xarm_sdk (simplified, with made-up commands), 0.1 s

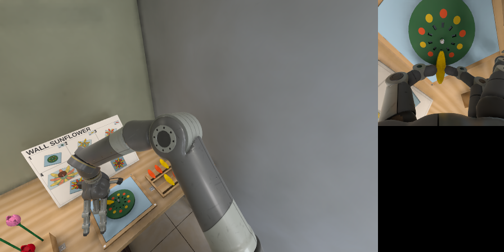R 439 481 46, -2 7 -100, -100 -2 2, 16, tips 0 -21 158, 30 122 159, 0 18 161, -30 122 159. Base. Camera 26 146 751, 80 -10 -60, -13 -99 0
arm.set_servo_cartesian([439.2, 481.4, 45.7, 178.9, 4.2, -89.1])
arm.set_gripper_position(90)
arm.move_thumb(0.0, -21.2, 158.1)
arm.move_index(30.3, 122.2, 159.1)
arm.move_middle(0.0, 18.2, 160.9)
arm.move_ring(-30.3, 122.4, 158.9)
base.move(0.0, 0.0, 0.0)

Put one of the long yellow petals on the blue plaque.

arm.set_servo_cartesian([439.3, 481.6, 42.5, 178.9, 4.2, -89.1])
arm.set_gripper_position(67)
arm.move_thumb(0.0, -19.4, 157.6)
arm.move_index(30.3, 121.2, 160.1)
arm.move_middle(0.0, 16.0, 159.9)
arm.move_ring(-30.3, 121.4, 159.9)
